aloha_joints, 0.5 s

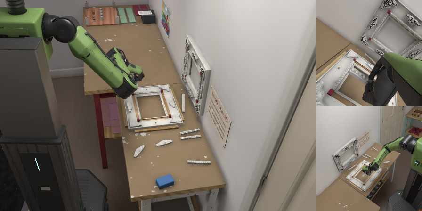R joints -19 43 120 -98 95, 326 -435 156, 1 -6 -100, 19 -98 6, 3, tips 18 34 106, 18 59 108, 6 45 63, -10 43 56. Torso joints 834. Base. Camera -1088 -513 1171, 77 -3 -64, -1 -100 3
[-0.332, 0.750, 2.086, -1.718, 1.650, 0.03, 0.018, 0.034, 0.106, 0.018, 0.059, 0.108, 0.006, 0.045, 0.063, -0.010, 0.043, 0.056, 0.834, 0.000, 0.000, 0.000]

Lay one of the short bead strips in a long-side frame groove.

[-0.330, 0.746, 2.085, -1.718, 1.647, 0.00, 0.019, 0.040, 0.103, 0.019, 0.052, 0.104, 0.007, 0.044, 0.063, -0.010, 0.043, 0.055, 0.776, 0.000, 0.000, 0.000]
